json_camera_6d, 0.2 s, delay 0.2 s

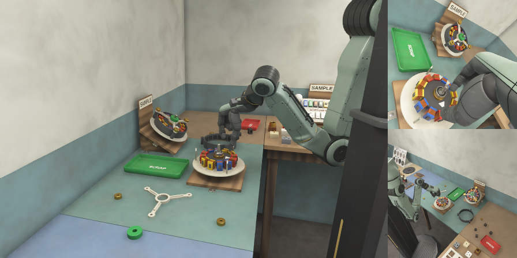R 122 31 953, -4 92 40, -46 -37 81, 21, tips 19 28 149, 20 85 151, 8 52 91, -13 48 80. Base. Camera 512, 0 -95 -32
{"arm": {"position": [0.122, 0.031, 0.953], "rotation": [-0.887, 0.149, -0.437, -0.460, -0.368, 0.808], "gripper": 0.021, "thumb": [0.019, 0.028, 0.149], "index": [0.020, 0.085, 0.151], "middle": [0.008, 0.052, 0.091], "ring": [-0.013, 0.048, 0.080]}, "base": [0.000, 0.000, 0.000]}

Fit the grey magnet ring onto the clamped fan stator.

{"arm": {"position": [0.122, 0.031, 0.953], "rotation": [-0.887, 0.149, -0.437, -0.460, -0.368, 0.808], "gripper": 0.115, "thumb": [0.019, -0.013, 0.148], "index": [0.027, 0.125, 0.149], "middle": [0.006, 0.123, 0.151], "ring": [-0.016, 0.120, 0.146]}, "base": [0.000, 0.000, 0.000]}
